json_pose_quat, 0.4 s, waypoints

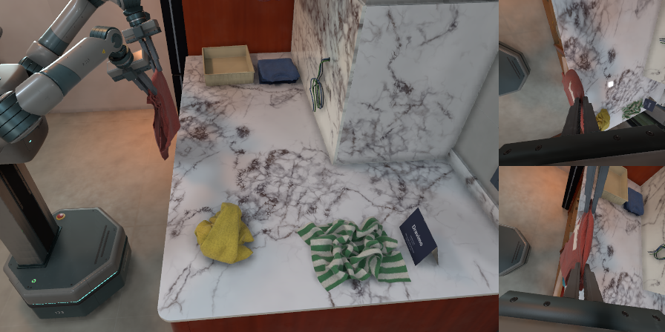R 620 -75 303, 29 38 -88, 95 1 31, 9. L 619 93 303, 29 -37 -88, 95 0 31, 7. Base. Camera 890 -1228 959, 4 75 -66, 100 -6 -1
{"right": {"position": [0.620, -0.075, 0.303], "rotation": [0.025, -0.660, -0.710, -0.243], "gripper": 0.009}, "left": {"position": [0.619, 0.093, 0.303], "rotation": [0.242, 0.705, 0.666, -0.021], "gripper": 0.007}, "base": [0.000, 0.000, 0.000]}

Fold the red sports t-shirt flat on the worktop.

{"right": {"position": [0.640, -0.074, 0.330], "rotation": [0.005, -0.653, -0.710, -0.264], "gripper": 0.006}, "left": {"position": [0.638, 0.094, 0.330], "rotation": [0.263, 0.702, 0.662, 0.000], "gripper": 0.005}}
